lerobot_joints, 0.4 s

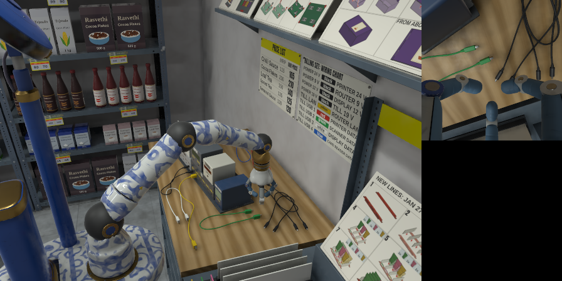R joints -10 48 -7 68 6 61 63, 653 61 968, 6 0 -100, 49 -87 3, 31, tips 0 -24 132, 20 12 132, -20 12 132. Torso joints 567. Base. Camera 35 -833 1790, 36 81 -46, 91 -42 -2
{"j1.pos": -9.7, "j2.pos": 48.1, "j3.pos": -6.9, "j4.pos": 67.7, "j5.pos": 5.7, "j6.pos": 61.2, "j7.pos": 63.0, "grip.pos": 22, "thumb_x.pos": 0.0, "thumb_y.pos": -23.8, "thumb_z.pos": 132.4, "index_x.pos": 20.3, "index_y.pos": 11.8, "index_z.pos": 132.5, "middle_x.pos": -20.3, "middle_y.pos": 12.0, "middle_z.pos": 132.4, "t1.pos": 566.8, "forward.pos": 0.0, "left.pos": 0.0, "turn_left.pos": 0.0}

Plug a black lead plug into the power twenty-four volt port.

{"j1.pos": -5.2, "j2.pos": 57.8, "j3.pos": -6.3, "j4.pos": 61.7, "j5.pos": 6.2, "j6.pos": 60.4, "j7.pos": 58.2, "grip.pos": 22, "thumb_x.pos": 0.0, "thumb_y.pos": -23.9, "thumb_z.pos": 132.4, "index_x.pos": 19.8, "index_y.pos": 11.4, "index_z.pos": 132.4, "middle_x.pos": -19.9, "middle_y.pos": 11.6, "middle_z.pos": 132.3, "t1.pos": 566.9, "forward.pos": 0.1, "left.pos": 0.2, "turn_left.pos": 0.0}
